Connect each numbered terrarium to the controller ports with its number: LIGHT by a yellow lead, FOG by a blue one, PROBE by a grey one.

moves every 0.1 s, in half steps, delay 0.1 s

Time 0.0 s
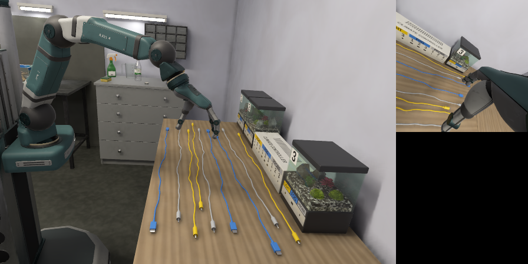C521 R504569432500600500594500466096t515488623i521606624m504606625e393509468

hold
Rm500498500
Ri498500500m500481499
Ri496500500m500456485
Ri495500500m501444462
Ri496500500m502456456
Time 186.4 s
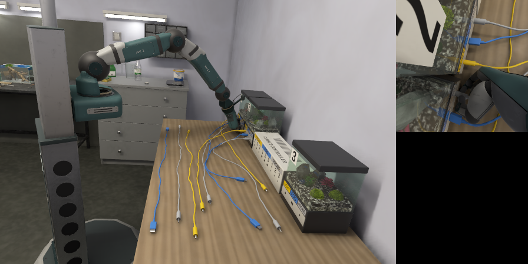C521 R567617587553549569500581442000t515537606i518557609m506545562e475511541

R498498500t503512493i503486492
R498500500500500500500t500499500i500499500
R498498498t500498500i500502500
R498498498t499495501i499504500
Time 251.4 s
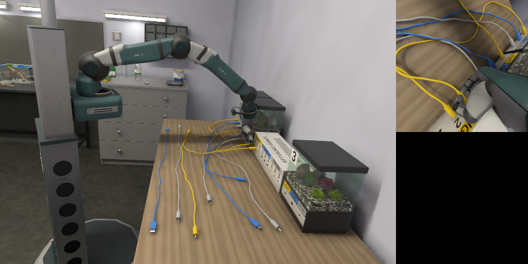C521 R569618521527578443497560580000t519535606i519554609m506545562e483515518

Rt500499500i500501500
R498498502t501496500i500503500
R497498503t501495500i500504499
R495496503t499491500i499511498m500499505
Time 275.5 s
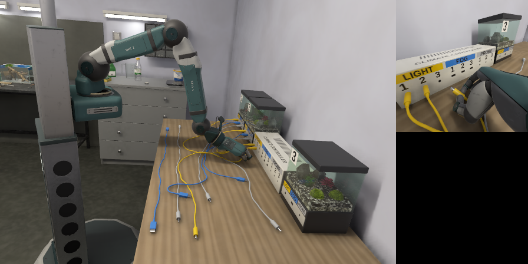C521 R559621496556570544565495424000t519535606i519555608m507545562e479504497

R500516500t501517490i504482487m500501499
R500508500t501513493i504486490m500501498
Rt501511494i503488491m500501499
Rt501514493i504485490
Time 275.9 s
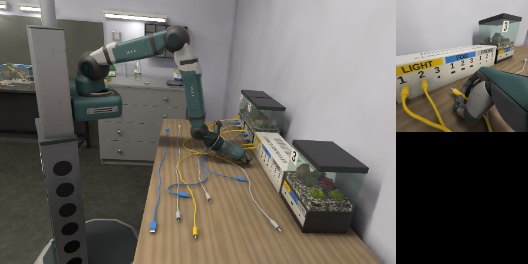C521 R559624496558570543566491425000t519535606i519555608m507546561e481508496

Rt501516491i504483488m500499501
Rt501519489i504482486
Rt502521487i505480483m500499501
Rt502523485i505478481
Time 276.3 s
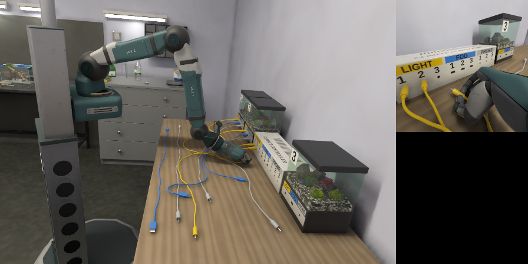C521 R559624495558570543566491425000t519535606i519555608m507545562e481508496

hold
hold
hold
hold
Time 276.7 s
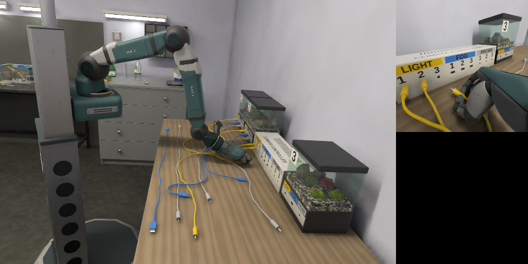C521 R559624495558570543566491425000t519535606i519555608m507545562e481508496

hold
Rt502520488i505481485
Rt501509496i502491495
Rt500499500i500501500
R500500500t500497500i500503500
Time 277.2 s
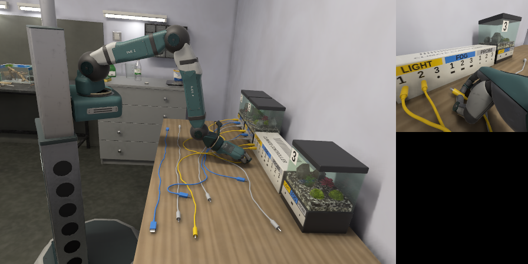C521 R559624495558570543566491425000t519535606i519555608m507545562e481508496

R502494500t500495501i499504499
R500486502t499491501i498511499m500499504
R496476501t499495500m500498507
R492470500i498506500m500499509
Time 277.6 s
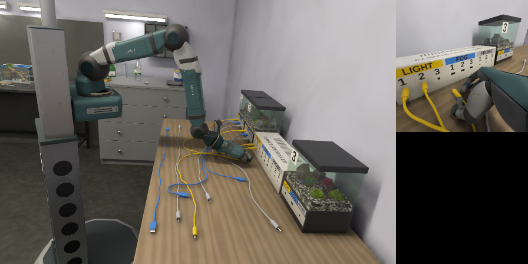C521 R559622495558570543566491425011t519528607i519563608m507544564e481507496

R484470500500500500500t499501499m500499507
R473478500m500500505
R471488500
R477494501m499501502
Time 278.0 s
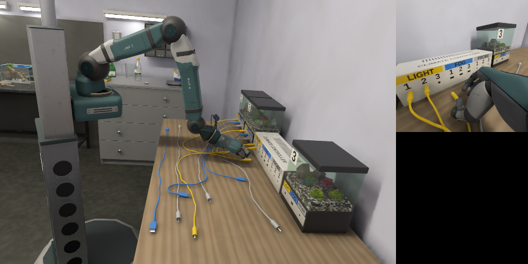C521 R554617495558570542565491425012t518528606i517566608m507543573e478501496

R485500501500500500500
hold
hold
hold
R521506505t500497500i500502500
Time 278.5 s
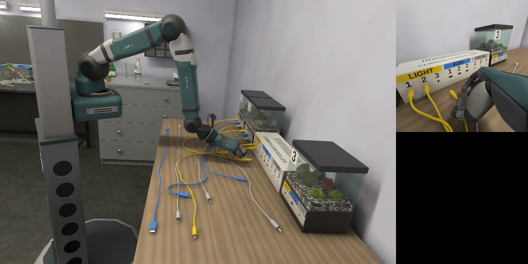C521 R552616495558570542565491425012t518528606i517566608m506544574e477500496

R541514507500498500500
R544522506500498500500
R534524503
R518524502
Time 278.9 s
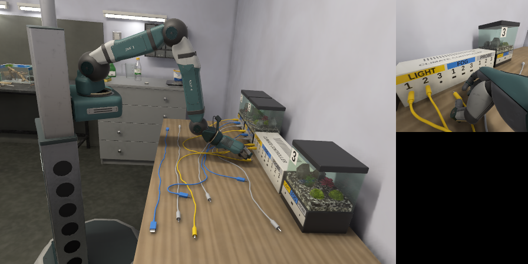C521 R557618496558569543566491426015t518526606i517568608m506544574e479504497

R508522502500500500500
R502518500
R500514500
R500506498
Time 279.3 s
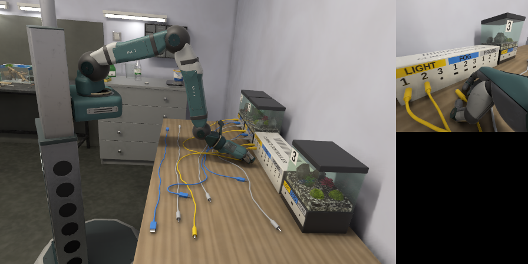C521 R561624497557569543566491426016t518525606i517568608m506544574e481509497

hold
R500502500t499500500
Rt499501500
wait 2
Rt499505500i500495500
Rt500505500
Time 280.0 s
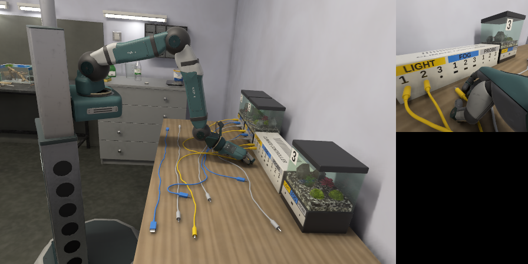C521 R561625497558569543566491426016t518525606i517568608m506544574e482510497

Ri501495500
Ri501494500
hold
Rt499498500i500494500
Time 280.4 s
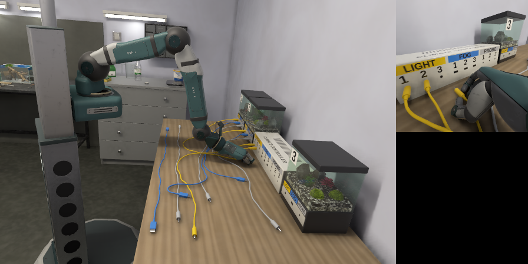C521 R561625497557569543566491426008t518530606i518562608m506544574e482510497

Rt499497500i501494499
Ri501494499
Ri501494499
Ri500495500
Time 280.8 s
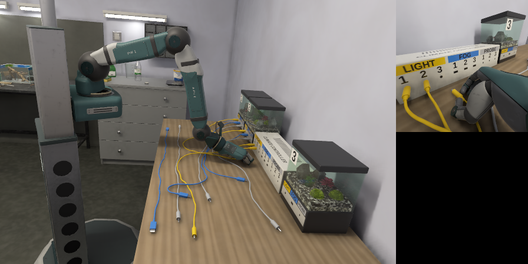C521 R561625497558569543566491426006t518528606i519555608m506544574e482510497

Rt499504499i500497498
Rt501515494i502489492m501500498
Rt502523489i504483486m501500497
Rt503523487i505481484m500500497
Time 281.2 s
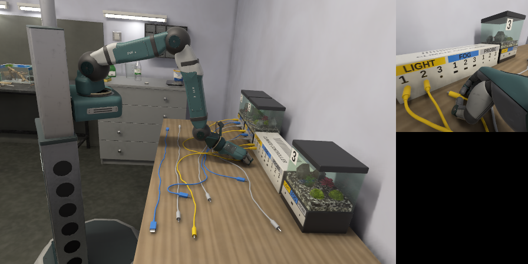C521 R561625497557569543566491426002t518531606i519553607m506544573e482510497

Rt501521487i504480485m500500497
Rt501519488i504480486m500500497
Rt501517489i504482488m500500497
Rt501519486i504480485m500500497
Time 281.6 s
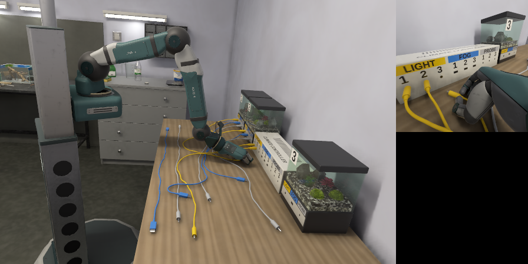C521 R561624497558569543566491426001t519533608i519553608m507544569e482510497

Rt502522484i505479483m500500497
R500498500t502524482i506477481m500500497
R500492500m500500497
R500480500503502503500t502522483i506478482m500500497
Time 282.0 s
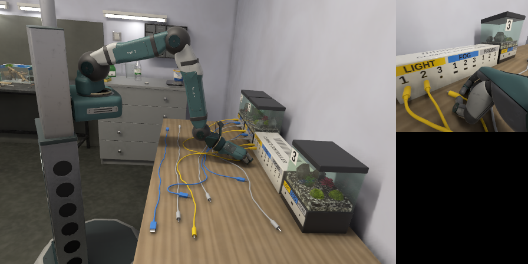C521 R561624497558569543566491426001t519533608i519553609m507544566e482509497

R498468502509506506500t501518486i504481486m500500497
R493464505520510513500t501514489i504484489m500500497
R488466508531518519500t500510492i503487492m500501498
R488470510538524525500
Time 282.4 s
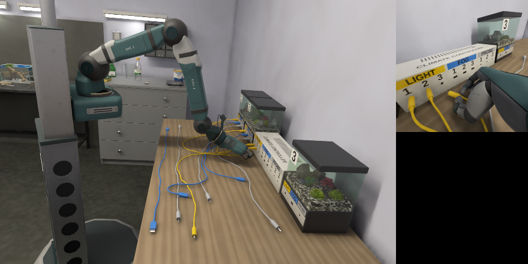C521 R560618498556568547562504422001t519533608i519553609m507544562e479503498

R489476512541528529500m500501500
R497484512540532531500t500511491i503486490m500501501
R508494512538534533500
R517504514534534532500t501514490i504484488m500500501
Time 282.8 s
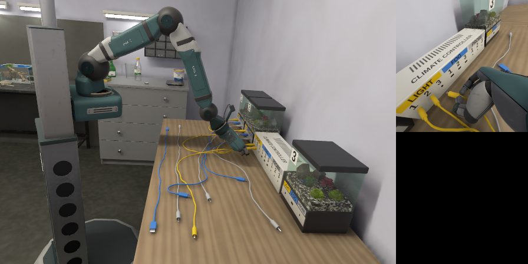C521 R558613500553565555539539417002t518533608i519554609m507545562e474494499

R524514513530534531500t501516488i504482486
R520516511523530526500t501519487i505480484
R515514507515522518500t501521485i505478482
R507510504508512510500t502523482i506476479
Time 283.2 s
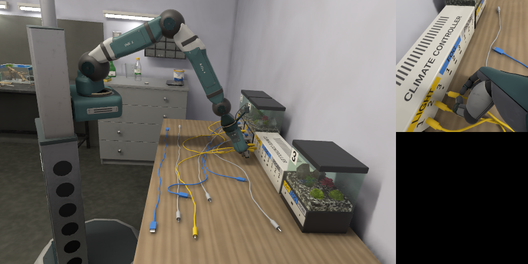C521 R563616503553564556510560421001t518533608i519554609m507545562e475496501

R504504501503506505500t501520486i505479483
R500502500t501516488i504482486m500501498
Rt500512491i503485490
R500500500t500510492i503487491m500500499
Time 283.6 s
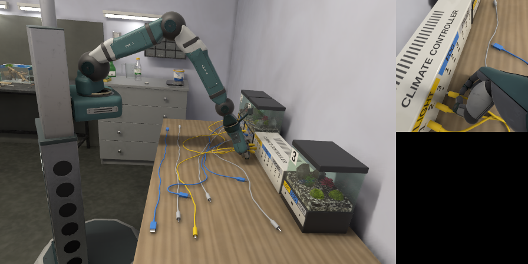C521 R563617504553565555504563422001t518533608i519554609m507545562e476497502

Rm500500501
hold
R500500500503506497500
R500502498509516488500
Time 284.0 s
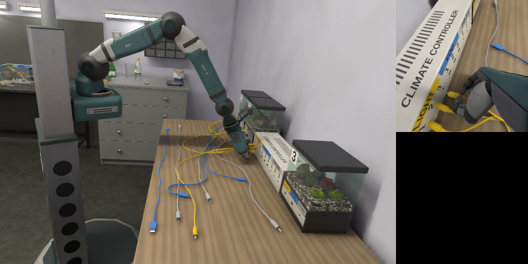C521 R563617504553564555504563422002t518533608i519554609m507546562e476498502

R503504497509518486500
R505502497506510491500
R504500499
R506500499
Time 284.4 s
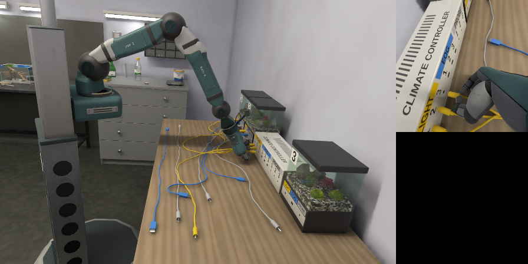C521 R564617503563557552502566425002t518533608i519554609m507546562e477498502

R508500500
R510500500
R510500502
R510498500t500511492i504485489m500499501
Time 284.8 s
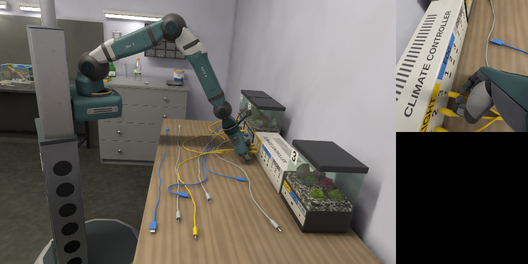C521 R566617503563558552502566425002t518533607i519554609m507546562e477499502

Rt500513491i504483488
Rt501515490i505481486
Rt501517488i505479483
Rt502520486i506477481
Rt502522485i506475479
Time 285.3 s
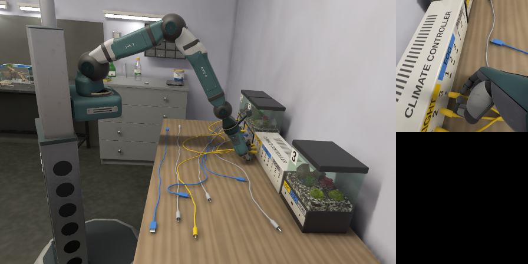C521 R566617503563558552502566425001t518534607i519555609m507545563e477499502

R506500501
R498500502500500500500t502522484i506476479
R494500501
R490500500t502520485i506476479
R492498500t501516488i505479483m500501499
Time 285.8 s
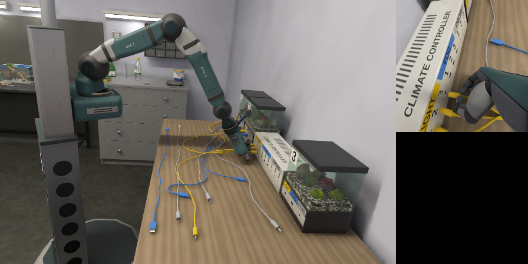C521 R565618503563557552502566425001t518534607i519555610m507545563e477499502

Rt501512491i504482487m500501498
Rt500508494i503485490
hold
Rm500500501
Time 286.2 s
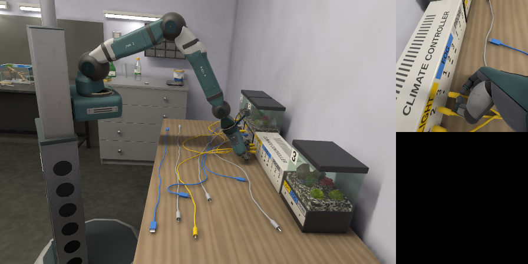C521 R564617503563557552502566425001t518534607i519555610m507546561e477498502

R500500502503506495500
R500500502509516486500
R500502502512516484500
R503502503506510491500
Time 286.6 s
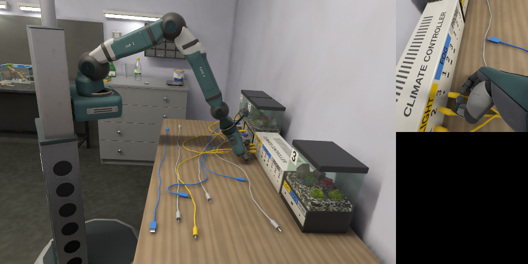C521 R565617503568553551501569427002t518534607i519554610m507546562e477498502

R510500502
R512498501
R508500500
R508498500m500499500
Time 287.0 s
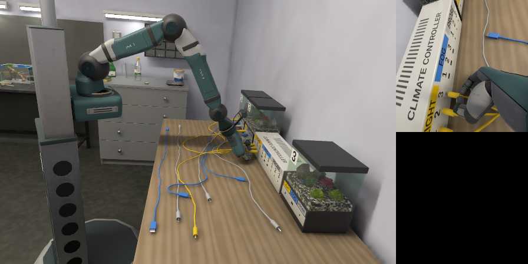C521 R566617503572549549501571429002t518534607i519554610m507546562e477499502

Rt501511492i503484488
R506498501t502514491i504482486
Rt502516489i504480484
Rt502518487i505478481
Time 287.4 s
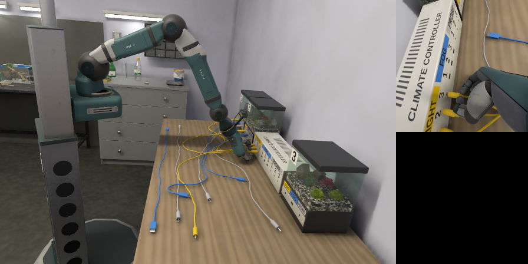C521 R566617503572549549501571429001t517534607i519554610m507545562e478500502

Rt503521485i506476479
R506498501t503522484i506475478
R508498502
R512498503
R514498503i506476479
